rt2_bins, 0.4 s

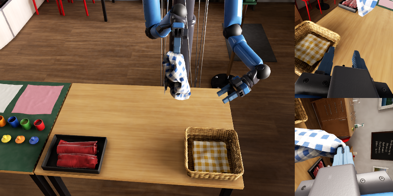R 525 -118 496, 93 -13 -34, 33 -4 94, 5. L 546 123 222, 25 -84 -48, -96 -26 -6, 46. Base. Camera 1439 -252 1156, -70 0 -72, 3 100 -3

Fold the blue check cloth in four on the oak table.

0 128 128 128 128 128 128 243 107 121 117 90 126 138 131 128 128 128
